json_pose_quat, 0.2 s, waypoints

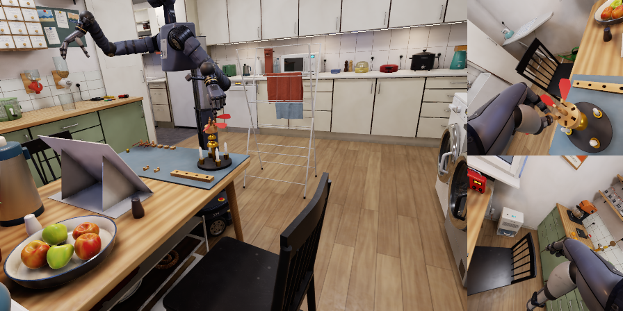R 607 -59 1314, 0 0 -100, 100 1 0, 96, tips 15 -12 123, 21 106 124, 4 106 125, -13 107 122, -28 104 102. L 130 660 1007, 0 0 -100, -18 -98 0, 0, tips 15 -38 124, 16 -54 126, 7 -45 63, -10 -43 56, -22 -42 51. Base. Camera 681 1790 1270, -46 -82 -35, -86 51 -7
{"right": {"position": [0.607, -0.059, 1.314], "rotation": [0.001, -0.704, -0.710, 0.001], "gripper": 0.096, "thumb": [0.015, -0.012, 0.123], "index": [0.021, 0.106, 0.124], "middle": [0.004, 0.106, 0.125], "ring": [-0.013, 0.107, 0.122], "little": [-0.028, 0.104, 0.102]}, "left": {"position": [0.130, 0.660, 1.007], "rotation": [0.002, 0.996, -0.092, -0.002], "gripper": 0.000, "thumb": [0.015, -0.038, 0.124], "index": [0.016, -0.054, 0.126], "middle": [0.007, -0.045, 0.063], "ring": [-0.010, -0.043, 0.056], "little": [-0.022, -0.042, 0.051]}, "base": [0.000, 0.000, 0.000]}

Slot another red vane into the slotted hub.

{"right": {"position": [0.608, -0.059, 1.314]}, "left": {"position": [0.134, 0.660, 1.005], "rotation": [-0.002, 0.998, -0.063, -0.021], "thumb": [0.017, -0.047, 0.122], "index": [0.017, -0.045, 0.123], "little": [-0.022, -0.042, 0.052]}}
